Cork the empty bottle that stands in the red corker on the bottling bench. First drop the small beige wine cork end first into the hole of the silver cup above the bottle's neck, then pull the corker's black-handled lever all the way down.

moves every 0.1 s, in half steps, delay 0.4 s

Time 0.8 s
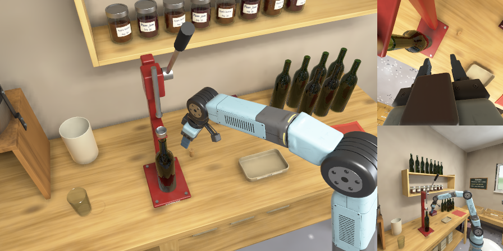C547 R495726439476595520557497582050e589646353

R515588560523512529500
R512580555522512527500
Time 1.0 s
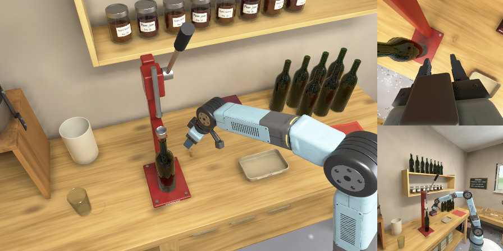C547 R497735445468590529561496579050e590646353

R508570548519510522500
R506562540515510519500
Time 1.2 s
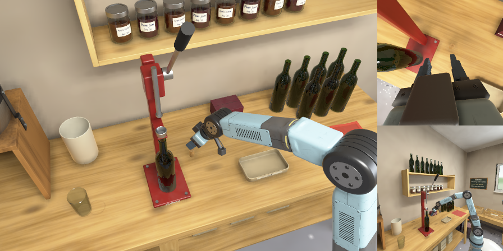C547 R499744452460584538565497576050e590646355

R500562534513508516500
R493560529509504513500
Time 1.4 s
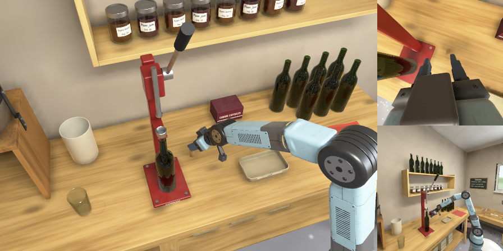C547 R501754458454576546569498573050e589648360

R492542518507502508500
hold
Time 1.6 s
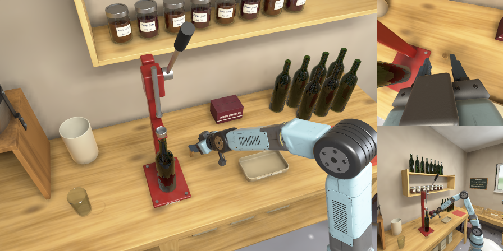C547 R501761463450569552571498570050e590650367

R499498498501500502500
hold
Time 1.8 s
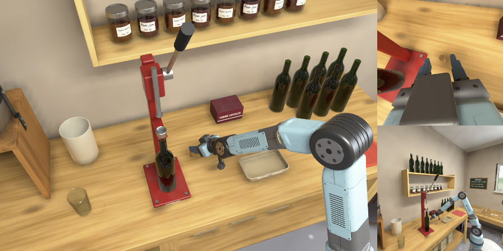C547 R501768467448564557573499568050e590653375

hold
hold
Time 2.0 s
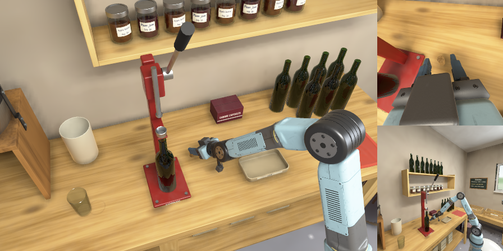C547 R500772468447562558574500567050e589656382

hold
hold
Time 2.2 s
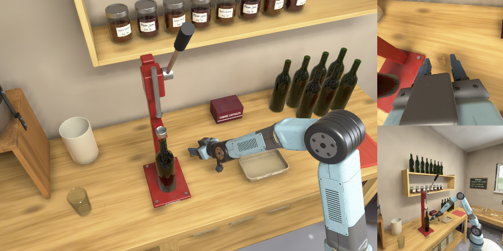C547 R500772468447561558574500567050e589656382

hold
R502494499
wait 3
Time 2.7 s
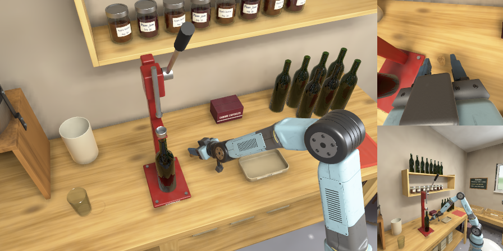C547 R500772468447561558574500567050e589656382

R491520509
R482544521500500500488
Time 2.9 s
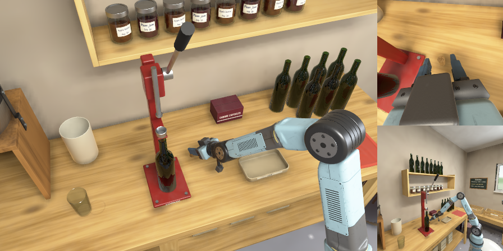C547 R500771468447561558574500567050e589656382

R477554524
R483542519
R491524512
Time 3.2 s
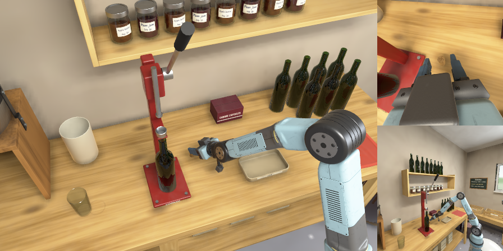C547 R500771468447562558574500567050e590656382

hold
hold
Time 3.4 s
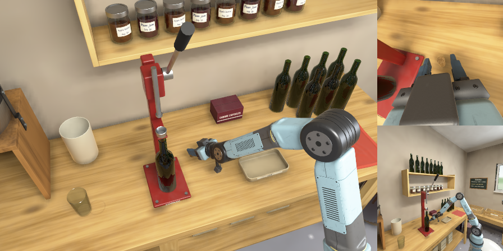C547 R498776471447562558574500567047e587659386

R501496497500500500475
hold
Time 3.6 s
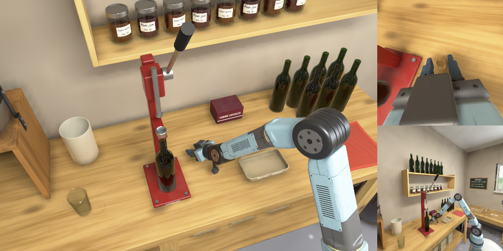C547 R496781473447562558574500567038e584662390

hold
hold
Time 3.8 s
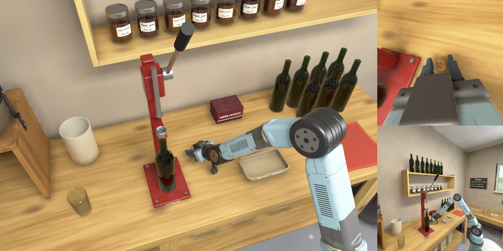C547 R496783473447562558574500567038e583663392

hold
hold
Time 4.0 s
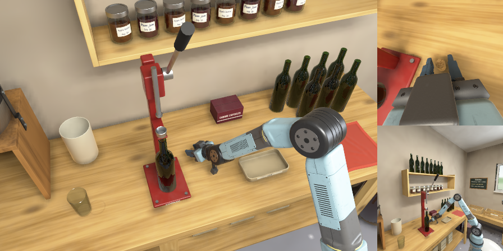C547 R496782473447562558574500567036e583663391

R502492499
R502468499
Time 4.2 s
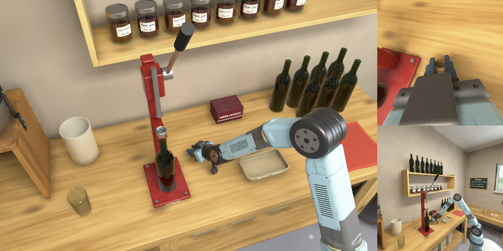C547 R496782473447562558574500567023e583663391

R501438497500498500500
R500412491500490500500
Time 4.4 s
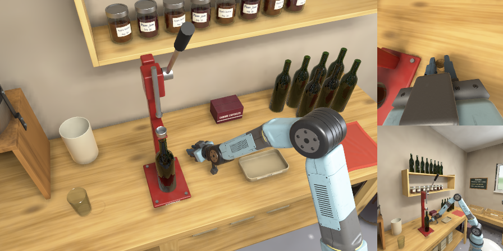C547 R496782473447562558574500567022e583663391

R497398486500482500500
R497396481500478500500
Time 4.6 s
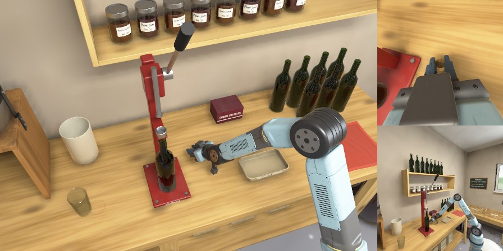C547 R496782473447562558574500567022e583663391

R496402477500478500500
R496408472500480500500
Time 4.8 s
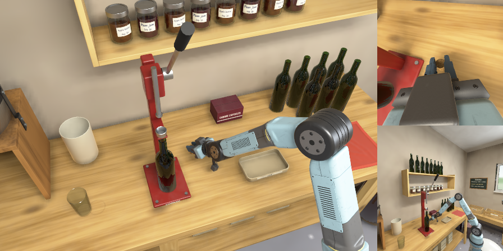C547 R496774473446562557573500568022e585660388

R494412469500480500500
R494412464501480502500
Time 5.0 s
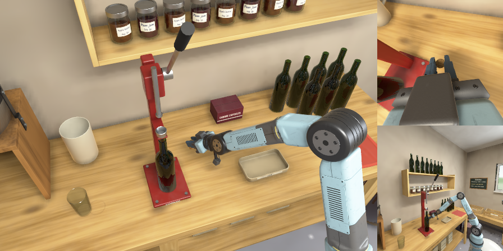C547 R495763471442562554568500574022e591656384

R494406455499478503500
R492402447498476501500
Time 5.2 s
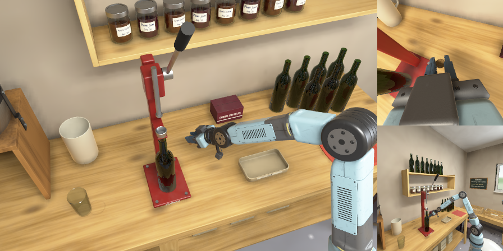C547 R495753468438562549562500579022e600654382

R492402443500474500500
R492404439500474500500
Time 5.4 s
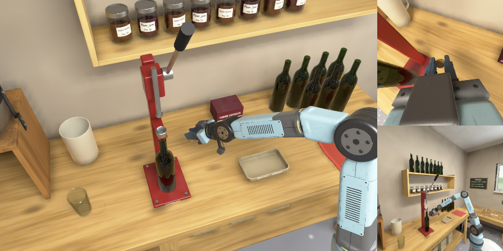C547 R494744465435562544556499583022e607652380

R491406437498476501500
R490406435498476501500
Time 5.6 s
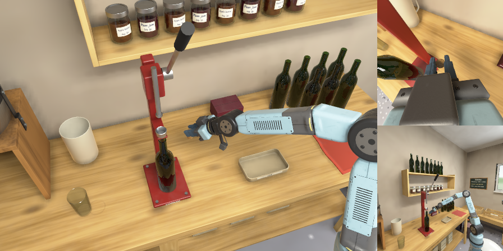C547 R493734460431562539549500587022e614651379

R491406437501476502500e533496485
R487408439501474502500e524498489
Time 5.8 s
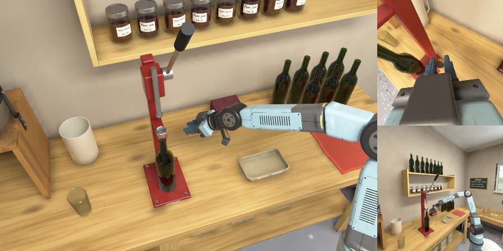C547 R492724454428562533541499591022e620650377

R474410439498474501500e508502502
R456420444498476501500e491506516
